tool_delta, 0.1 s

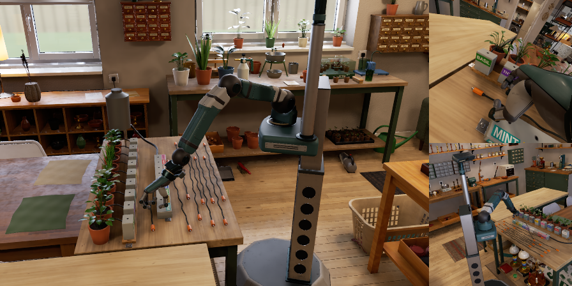R -234 854 1323, 3 93 -35, -98 -5 -20, 18, tips 17 24 106, 17 70 107, 6 44 75. Base. Camera 909, 0 39 92, 100 -1 0

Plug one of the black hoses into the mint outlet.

R518510527500504501501t500500499i500500500m500500499 B500500500
